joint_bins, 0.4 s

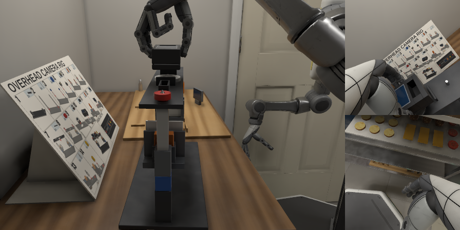R joints 2 14 -33 97 -155 87 -162, 300 -20 556, -62 1 -78, 73 36 -58, 104, tips 9 -10 133, 25 112 135, 7 113 135, -11 113 131. L joints -25 74 62 115 70 -98 29, 346 718 1114, 0 0 -100, -85 -52 0, 52, tips 13 -15 134, 26 -84 136, 7 -84 135, -11 -47 60. Torso joints 670. Base. Camera 7 1220 1177, 51 -79 -33, -84 -54 0

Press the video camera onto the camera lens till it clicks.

128 128 128 128 128 128 128 255 128 128 128 128 128 128 128 128 128 128 128 128 128 127 128 129 127 128 128 92 128 127 127 128 128 128 128 128 128 128 128 128 128 128 128 128
